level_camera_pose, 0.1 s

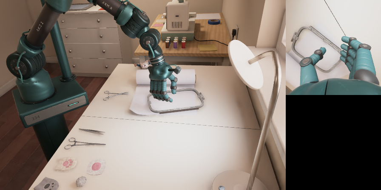R 73 525 838, 26 96 -13, -71 10 -70, 42, tips 0 -31 144, 35 29 147, 12 29 147, -12 29 146, -35 29 147. Camera 634, -4 53 85, 100 7 0
R518631459526596487429510430042t500500500i500500500m500500500r500500500l500500500

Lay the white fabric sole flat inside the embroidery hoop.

R508630449530595487440508421042
